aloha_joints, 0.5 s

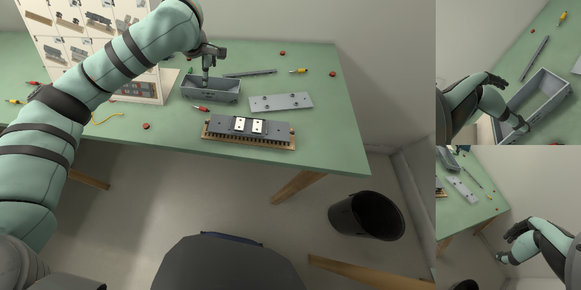R joints 86 126 -51 110 141 -76 22, 457 -428 1042, 0 0 -100, 97 24 0, 29, tips 12 18 104, 18 59 105, 4 60 106. L joints 83 50 -44 99 84 -107 89, 640 137 882, 0 1 -100, -100 3 0, 81, tips 13 9 104, 17 -87 105, 3 -88 105. Torso joints 117. Base. Camera 229 15 1198, 47 14 -87, 18 -98 -6
[1.449, 0.875, -0.776, 1.726, 1.461, -1.872, 1.555, 1.00, 0.013, 0.009, 0.104, 0.017, -0.087, 0.105, 0.003, -0.088, 0.105, 1.496, 2.198, -0.890, 1.922, 2.456, -1.327, 0.378, 0.36, 0.012, 0.018, 0.104, 0.018, 0.059, 0.105, 0.004, 0.060, 0.106, 0.117, 0.000, 0.000, 0.000]

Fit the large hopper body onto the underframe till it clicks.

[1.427, 0.872, -0.780, 1.730, 1.432, -1.852, 1.548, 1.00, 0.013, 0.009, 0.104, 0.017, -0.087, 0.105, 0.003, -0.087, 0.105, 1.496, 2.198, -0.890, 1.923, 2.456, -1.327, 0.379, 0.36, 0.012, 0.018, 0.104, 0.018, 0.059, 0.105, 0.004, 0.060, 0.105, 0.117, 0.000, 0.000, 0.000]
